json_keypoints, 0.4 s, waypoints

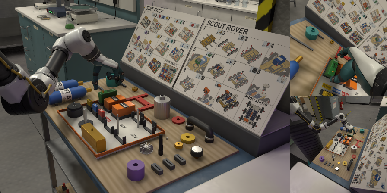R 530 -388 79, 2 1 -100, 63 -77 1, 80, tips 15 -1 124, 24 94 126, 6 95 126, -10 40 66, -21 39 59. Base. Camera -563 -661 535, 90 10 -42, 11 -99 0
{"arm": {"points": [528.3, -388.6, 198.6, 498.7, -348.9, 78.3, 562.2, -426.8, 78.9], "thumb": [15.1, -0.8, 124.5], "index": [23.6, 94.4, 125.9], "middle": [6.3, 94.9, 125.7], "ring": [-10.0, 40.3, 65.9], "little": [-21.5, 38.9, 59.4]}, "base": [0.0, 0.0, 0.000]}

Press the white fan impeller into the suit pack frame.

{"arm": {"points": [510.7, -417.8, 218.7, 476.8, -400.4, 98.3, 547.7, -433.2, 99.0], "thumb": [15.2, 8.7, 124.6], "index": [23.6, 80.8, 125.9], "middle": [6.3, 84.8, 125.7], "ring": [-9.9, 41.0, 65.4], "little": [-20.9, 38.9, 58.5]}, "base": [0.0, 0.1, 0.000]}
